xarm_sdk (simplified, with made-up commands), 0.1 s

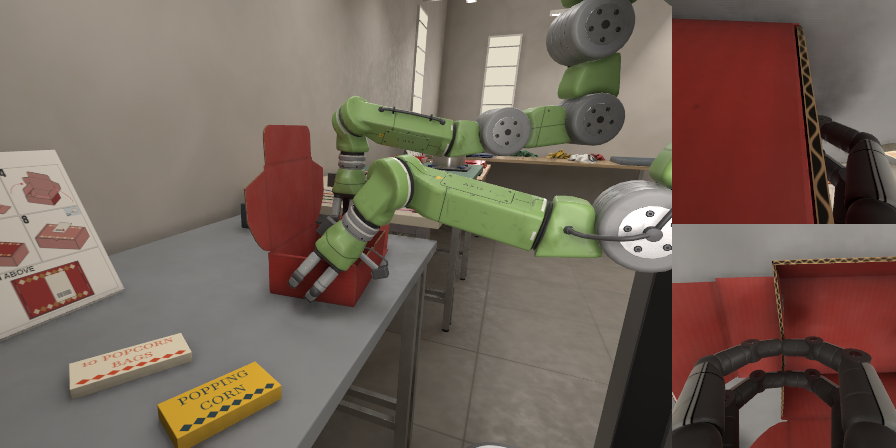R 524 -106 63, 2 0 -100, 6 100 0, 0, tips 18 -7 129, 18 5 127, -18 6 128, -18 -5 128. L 551 122 18, 61 -3 -79, 5 100 0, 4, tips 18 11 129, 18 -9 130, -18 -9 130, -18 11 129. Base. Camera 343 706 300, 24 -94 -25, -97 -26 2
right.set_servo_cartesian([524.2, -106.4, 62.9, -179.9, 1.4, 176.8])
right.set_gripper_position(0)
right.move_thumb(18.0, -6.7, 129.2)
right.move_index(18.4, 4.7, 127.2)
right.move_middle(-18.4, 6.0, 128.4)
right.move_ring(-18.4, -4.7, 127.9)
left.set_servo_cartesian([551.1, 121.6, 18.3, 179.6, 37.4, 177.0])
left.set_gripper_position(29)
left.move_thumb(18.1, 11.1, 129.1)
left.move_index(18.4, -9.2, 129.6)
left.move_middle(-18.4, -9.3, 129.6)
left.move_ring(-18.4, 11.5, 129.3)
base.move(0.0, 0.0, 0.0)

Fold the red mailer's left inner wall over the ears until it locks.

right.set_servo_cartesian([520.3, -108.2, 42.5, -179.7, 0.0, 176.9])
right.move_thumb(18.4, 11.6, 115.5)
right.move_index(18.4, -20.6, 108.8)
right.move_middle(-18.4, -21.8, 107.8)
right.move_ring(-18.4, 22.2, 108.8)
left.set_servo_cartesian([550.1, 122.0, 21.1, 179.9, 40.0, 176.8])
left.set_gripper_position(0)
left.move_thumb(18.1, 3.1, 123.6)
left.move_index(18.4, 4.3, 120.6)
left.move_middle(-18.4, 4.3, 120.7)
left.move_ring(-18.4, -2.5, 120.8)
base.move(-0.1, 0.1, 0.0)
